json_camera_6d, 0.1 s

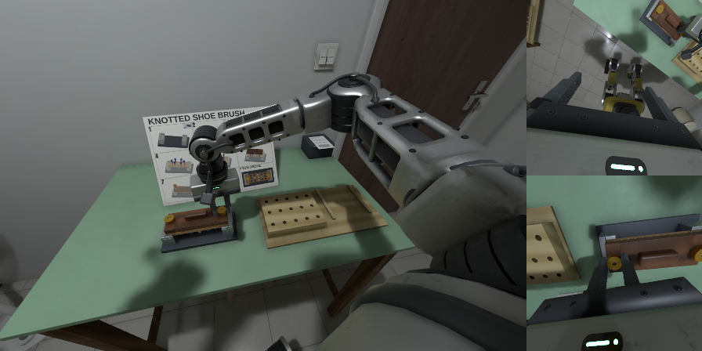R -117 96 494, 0 78 63, -95 20 -25, 24. L -270 14 89, 0 78 63, 86 -32 40, 110. Base. Head -31 39. Camera 473, 0 -78 -63
{"right": {"position": [-0.117, 0.096, 0.494], "rotation": [0.315, 0.600, -0.735, -0.949, 0.197, -0.247], "gripper": 0.024}, "left": {"position": [-0.270, 0.014, 0.089], "rotation": [-0.517, -0.540, 0.664, 0.856, -0.324, 0.402], "gripper": 0.110}, "base": [0.000, 0.000, 0.000], "head": [-0.541, 0.681]}

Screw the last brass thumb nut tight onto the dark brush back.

{"right": {"position": [-0.117, 0.096, 0.494], "rotation": [-0.193, 0.620, -0.760, -0.981, -0.123, 0.148], "gripper": 0.000}, "left": {"position": [-0.270, 0.014, 0.088], "rotation": [-0.516, -0.540, 0.664, 0.856, -0.324, 0.402], "gripper": 0.110}, "base": [0.000, 0.000, 0.000], "head": [-0.541, 0.681]}
